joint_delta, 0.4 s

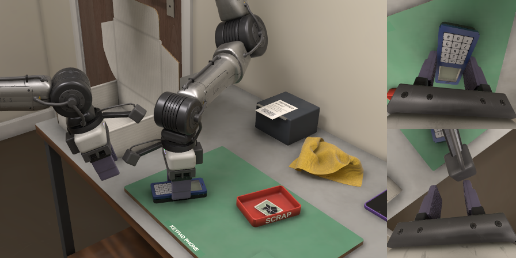R joints 6 47 -61 125 26 -68 2, 253 -155 103, 13 27 -95, 90 -44 0, 40. L joints 20 9 -69 88 23 -88 -50, 316 -27 33, -2 0 -100, -90 45 1, 48. Torso joints 540. Base. Camera 1031 -547 680, -68 53 -50, 62 79 0

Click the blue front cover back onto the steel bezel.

R499501500501500500500500 L496500496489491517500461 B500500500
